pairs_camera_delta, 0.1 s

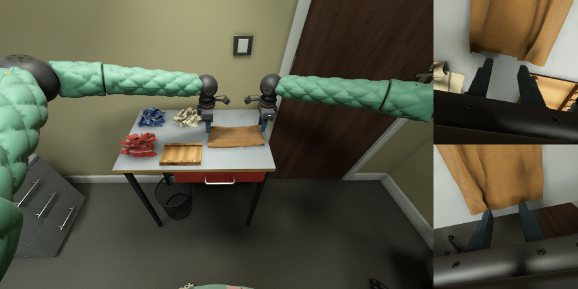R 215 -88 850, 0 69 73, -2 -73 69, 38. L -40 -83 844, 0 69 72, 0 72 -69, 38. Base. Head 0 46. Camera 1420, 0 -69 -72

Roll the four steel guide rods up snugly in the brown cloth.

R: position x=-4 y=-17 z=+22 rotation rx=+0.2 ry=+0.0 rz=+0.1 | L: position x=+3 y=-17 z=+22 rotation rx=+0.1 ry=+0.0 rz=+0.0 | base forward=+0 left=+0 turn_left=+0.0
